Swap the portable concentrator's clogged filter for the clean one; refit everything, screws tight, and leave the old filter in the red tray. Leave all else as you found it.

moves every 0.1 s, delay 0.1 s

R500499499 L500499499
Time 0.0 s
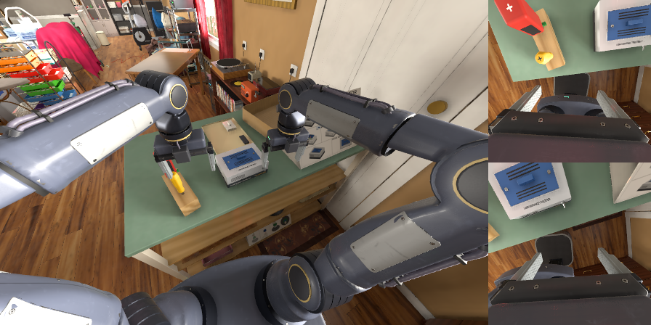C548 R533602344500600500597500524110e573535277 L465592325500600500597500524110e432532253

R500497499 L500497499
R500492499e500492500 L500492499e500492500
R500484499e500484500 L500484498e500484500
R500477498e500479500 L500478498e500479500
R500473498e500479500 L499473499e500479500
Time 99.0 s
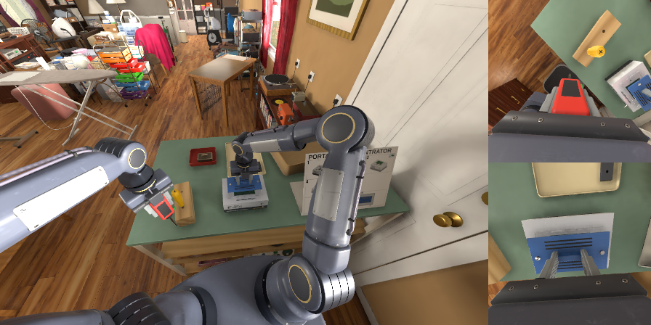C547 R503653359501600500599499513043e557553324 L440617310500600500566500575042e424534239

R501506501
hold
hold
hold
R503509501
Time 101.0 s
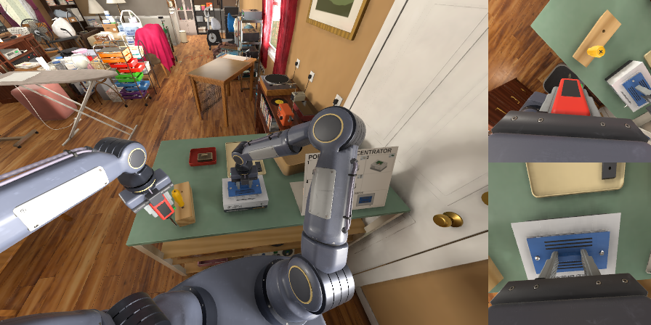C547 R503661359502600504599497512043e554554326 L440617310500600500566500575042e424534239

R499503500498500501500
R500504501496500501500
R500504501496500501500
R500503502
R501502502
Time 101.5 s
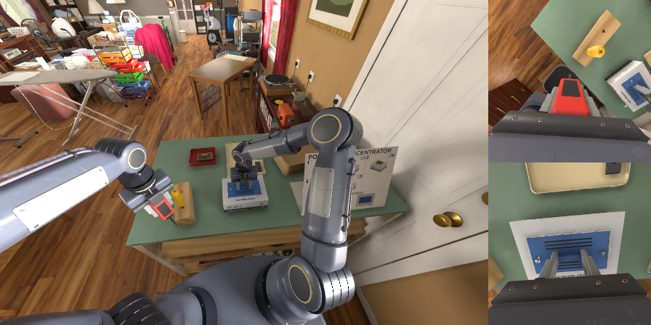C547 R503662359501600500599499513043e555556327 L440617310500600500566500575042e424534239

hold
hold
R501501502500500500514
hold
hold
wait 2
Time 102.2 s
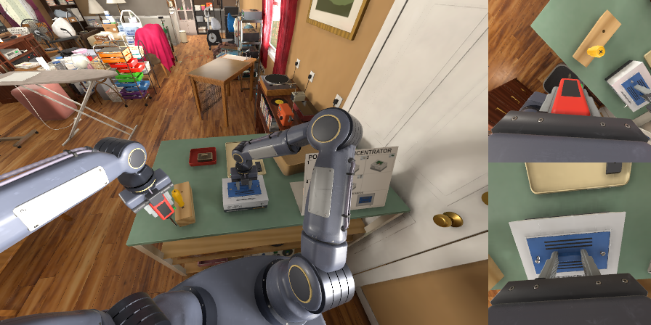C547 R503662359501600500599499513051e555556327 L440617310500600500566500575042e424534239

hold
hold
hold
R501493501
R501485501
R498483501500495501500e505494494
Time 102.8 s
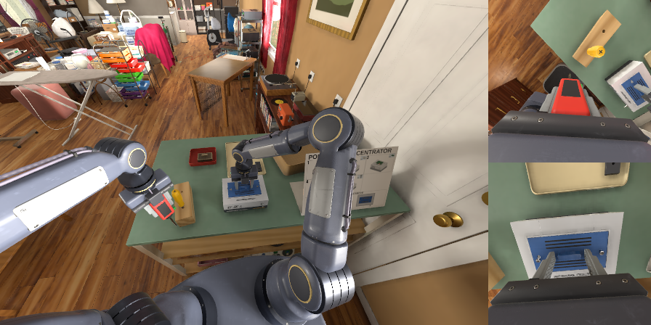C547 R503659359501600500599499513057e556554326 L440617310500600500566500575042e424534239

R496488501499489501500
R496495501499484500500
R495499500500482500500
R494501500500481500500
R494501500500481500500
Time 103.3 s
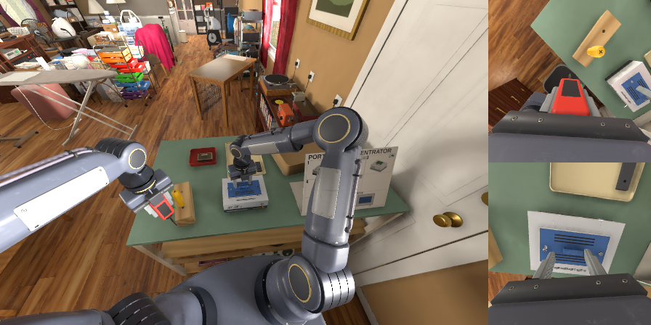C547 R500655359501600500592500540057e557555326 L440617310500600500566500575042e424534239

R494502501500481500500
R494501501500481500500
R494501500500481500500
R494502500500481500500
R494502500500481501500
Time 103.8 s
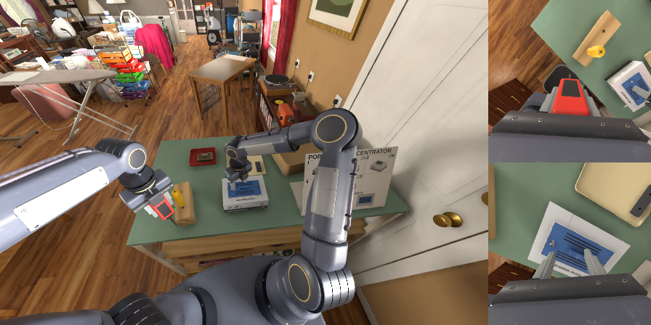C547 R496656358501600500572499569057e556557329 L440617310500600500566500575042e424534239

R495501501500481501500
R495501500500481500500
R494502500499481500500e498506505
R494502500499481500500e498507506
R494501501500482500500
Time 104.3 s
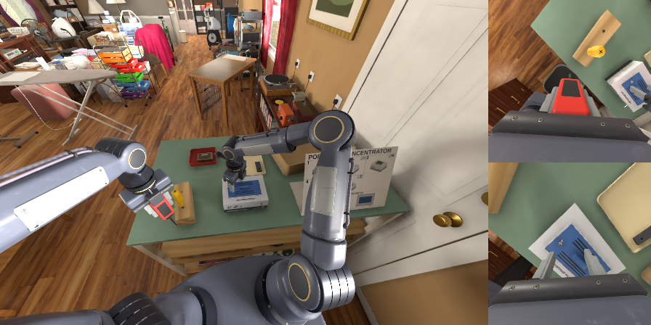C547 R493656358500600500543500590057e557560331 L440617310500600500566500575042e424534239

R494500500500482500500
R494501500500480500500
R494502500500480501500
R494502500500481501500
R495502501500481500500
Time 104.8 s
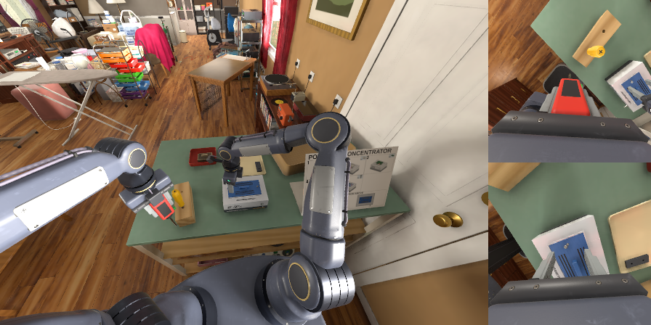C547 R489656357500600500509500600057e556563333 L440617310500600500566500575042e424534239

R495503501500482500500
R496508500500487500500
R497512501500492500500
R499514501
R500512501
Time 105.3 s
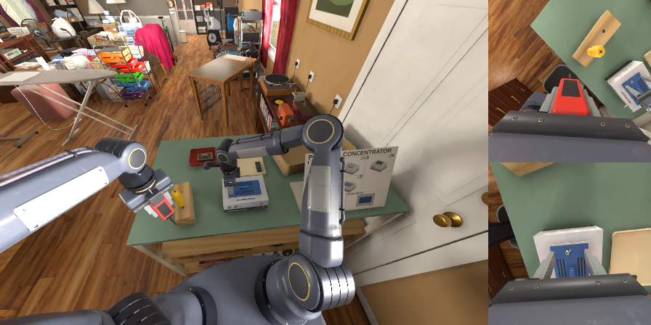C547 R487660357500600500488500599057e554566336 L440617310500600500566500575042e424534239

R501507501
hold
hold
R501501501500500500497
R501501501500500500496
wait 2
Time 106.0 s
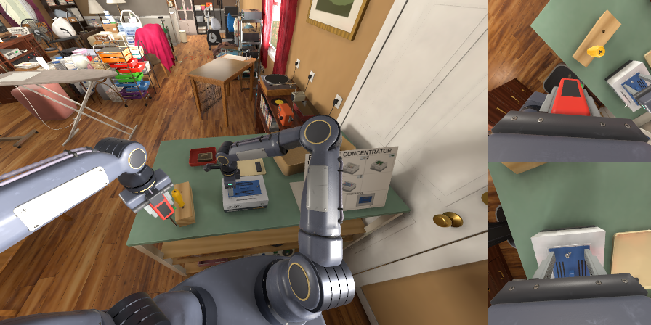C547 R487661357500600500488500599053e554566336 L440617310500600500566500575042e424534239

R500501501500500500497
hold
R501501501500500500497
hold
R501501502500500501497
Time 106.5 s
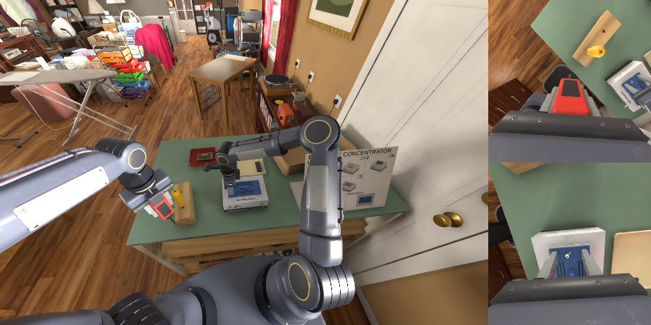C547 R487661357500600500488500599047e554566336 L440617310500600500566500575042e424534239

hold
R501501501499500500497
hold
R500502501500500500497
hold
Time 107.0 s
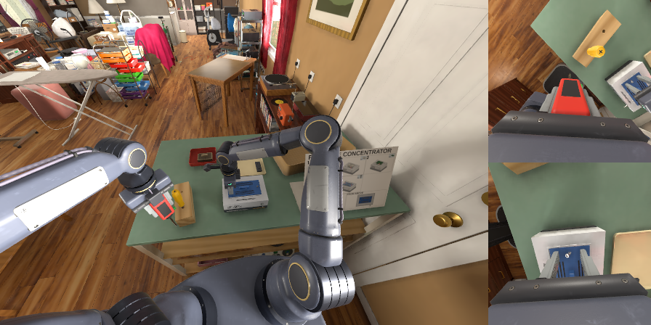C547 R487661357500600500488500599038e554566336 L440617310500600500566500575042e424534239

R501501501500500500497
hold
R501501501500500500497
hold
R501501502500500500497
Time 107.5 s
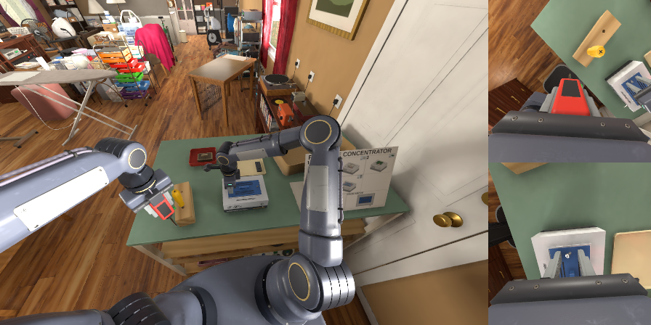C547 R487661357500600500488500599032e554566336 L440617310500600500566500575042e424534239

hold
R501501501500500500497
hold
R500501501500500500497
hold
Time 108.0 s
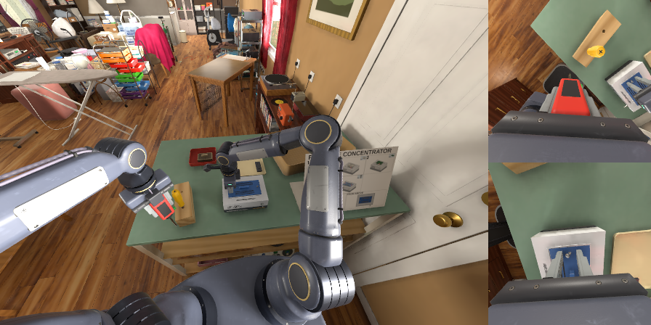C547 R487661357500600500488500599023e554566336 L440617310500600500566500575042e424534239

R501501502499500500497
hold
R501501501500500500497
hold
R500501501500500500497
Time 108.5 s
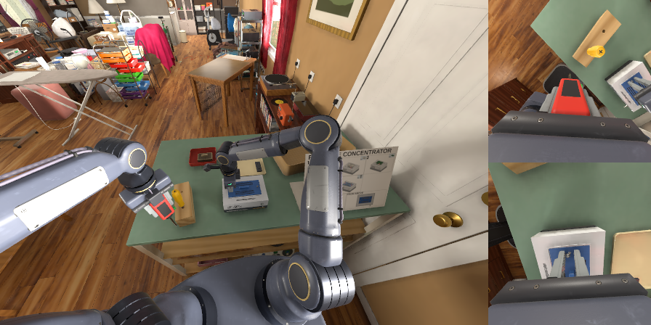C547 R487661357500600500488500599017e554566336 L440617310500600500566500575042e424534239

hold
R501501501500500500497
hold
R501501502500500501497
hold
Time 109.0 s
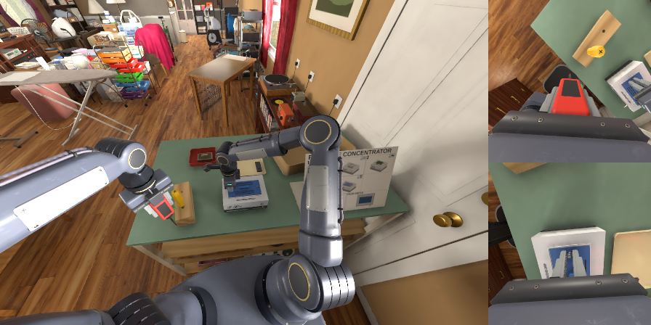C547 R487661357500600500488500599009e554566336 L440617310500600500566500575042e424534239

hold
hold
hold
R501502501500500500496
R501502501500500500497
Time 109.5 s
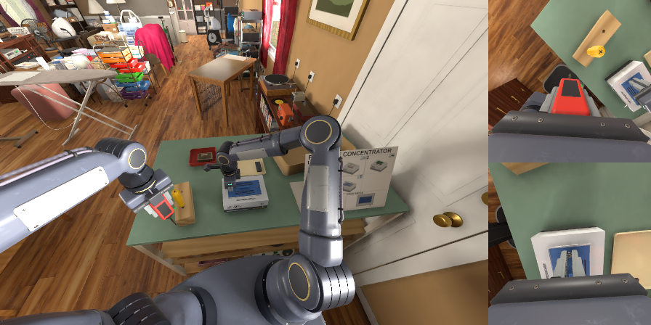C547 R487661357499600500488500599008e554566336 L440617310500600500566500575042e424534239

hold
hold
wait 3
R501501501499500500522
hold
R500501502500500500500
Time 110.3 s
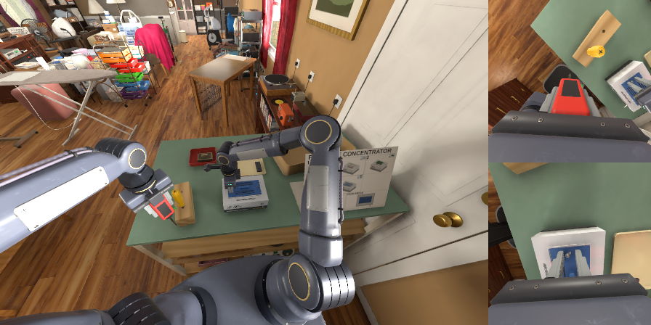C547 R487661357500600500488500599030e554566336 L440617310500600500566500575042e424534239

hold
hold
R501501501
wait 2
R501501501500500500497
R501501501500500500496e498502501
hold
R501501502500500500497
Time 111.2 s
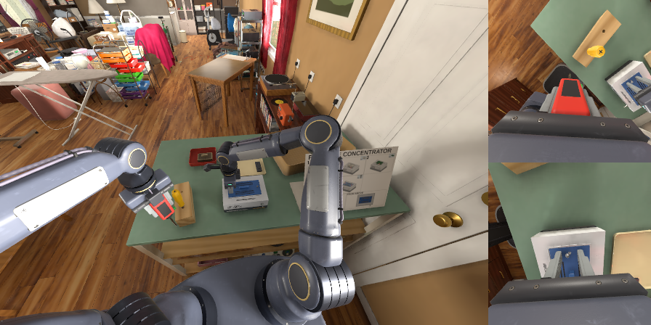C547 R487661357500600500488500599026e554567337 L440617310500600500566500575042e424534239

R500501501
R500501501500500500497
hold
R501501501499500500497
hold
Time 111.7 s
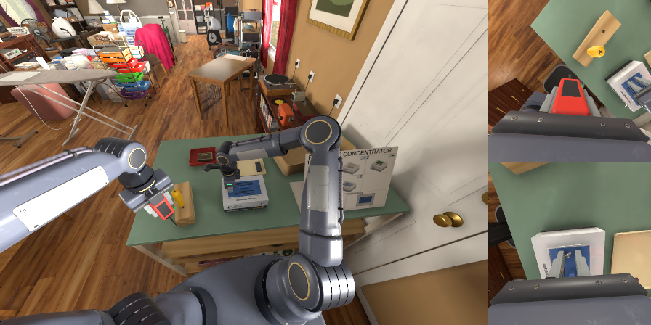C547 R487661357500600500488500599018e554567337 L440617310500600500566500575042e424534239

R501502502500500500497
hold
R501501501500500500497
hold
R501501501500500500497
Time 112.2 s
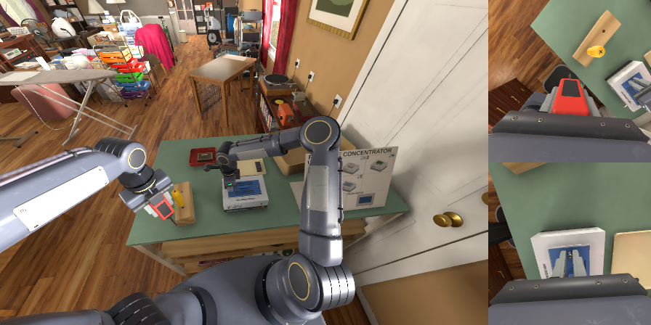C547 R487661357500600500488500599012e554567337 L440617310500600500566500575042e424534239

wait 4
R501500501
hold
hold
R500500501500500500532
hold
hold
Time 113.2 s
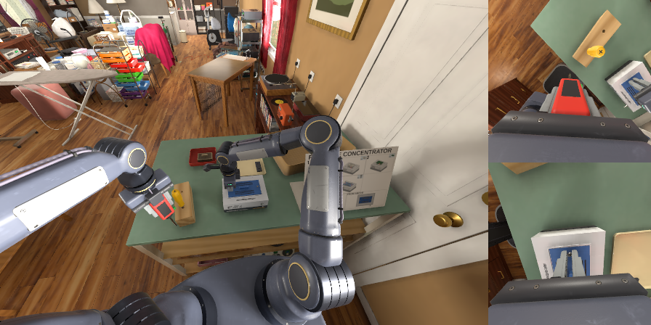C547 R487661357500600500488500599009e554567336 L440617310500600500566500575042e424534239

hold
hold
R501501501
hold
hold
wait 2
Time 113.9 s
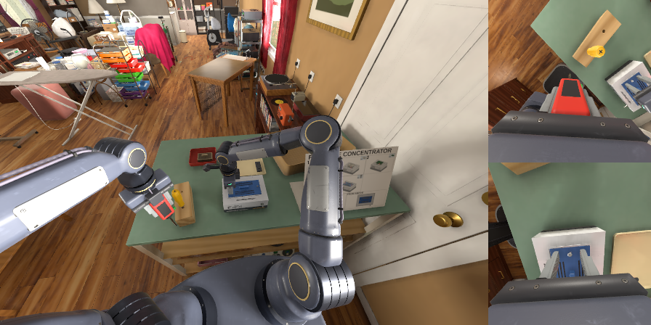C547 R487661357500600500488500599041e554567336 L440617310500600500566500575042e424534239

R501492501500500500540
R501483501500500501540
R501475499501503504540
R501472498501507507540 L502500503
R500473498502510510540 L507500509499499499500
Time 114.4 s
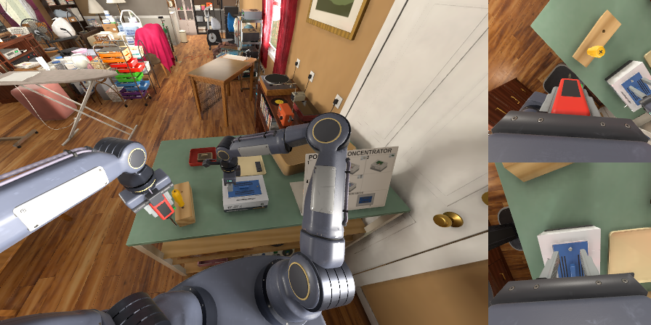C547 R487651356495600502493498600052e558561332 L440617310500600500566500575042e424534240

R499475497502512512532 L512501516498499498500
R500478497502512513500 L517501524497498496500
R500478497503512513500 L521501529497498495500
R500478497503512513500 L522501531497498495500
R500477497502512513500 L522501530497498495500
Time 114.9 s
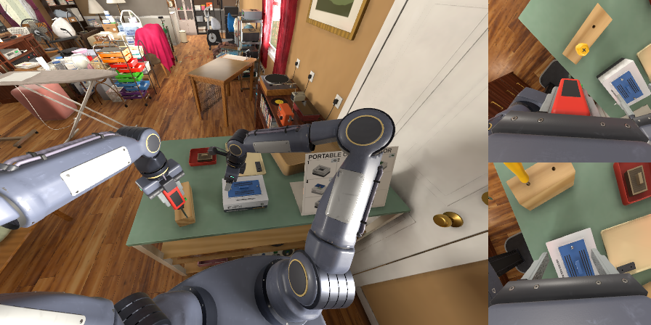C547 R486638353473596511516494598084e569552320 L449618322507600495563499577042e432533255

R500477497502512512500 L522501530496497495500
R500477497503512513500e513485473 L523501531496497495500
R501477497503511513500e512486472 L522501530497498495500
R502477497503511513500e509486469 L522501530497498495500
R501477498503512512500 L522502530496497495500
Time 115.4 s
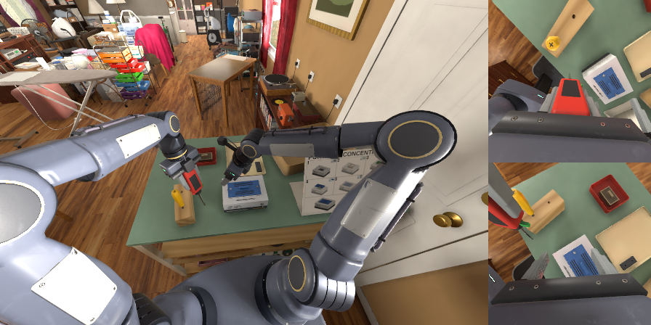C547 R486625351455586523539495592084e577545305 L460618337517598488560499580042e440536273

R501477498502512512500 L522502531496497495500
R501479498502511511500 L522501531497498495500
R502484499502508509500 L521501529497498495500
R501491500501505506500 L520501527497498496500
R499500503 L517502524497498497500
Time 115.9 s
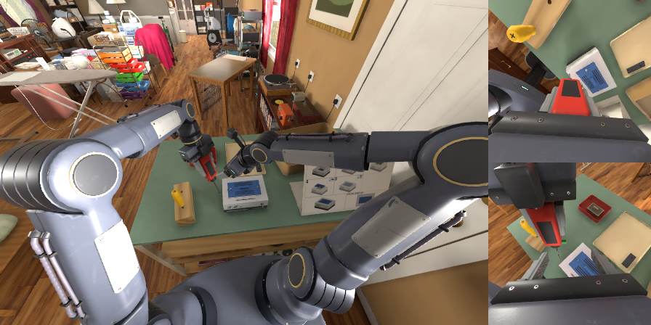C547 R486615350446577535555500584084e578539291 L471619352526595483556500583042e446544289

R489517510 L512501518498498497500
R479532516 L508501512
R477535516 L504500507
R483526511 L502500503
R489514503 L502499501
